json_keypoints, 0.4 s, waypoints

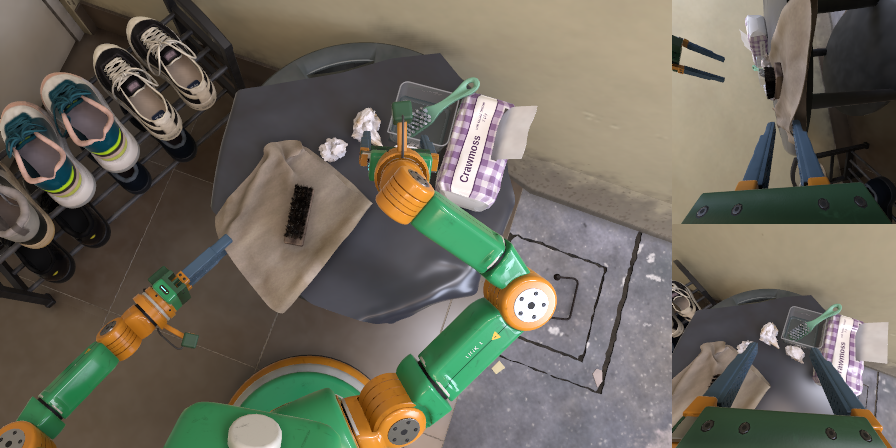R 421 -362 635, 53 -29 -79, -48 -88 0, 77. L 416 -47 484, 36 -91 -19, -7 17 -98, 24. Camera 165 -143 1475, 20 -9 -98, -42 -91 0
{"right": {"points": [356.6, -326.4, 730.0, 443.9, -319.3, 634.7, 397.1, -404.1, 634.7]}, "left": {"points": [372.0, 62.8, 506.0, 413.9, -43.0, 461.9, 417.1, -50.6, 505.2]}}

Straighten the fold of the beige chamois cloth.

{"right": {"points": [356.2, -325.3, 728.9, 444.4, -319.2, 634.5, 396.9, -403.7, 634.4]}, "left": {"points": [375.0, 55.8, 506.5, 417.0, -50.0, 462.6, 420.2, -57.5, 505.9]}}
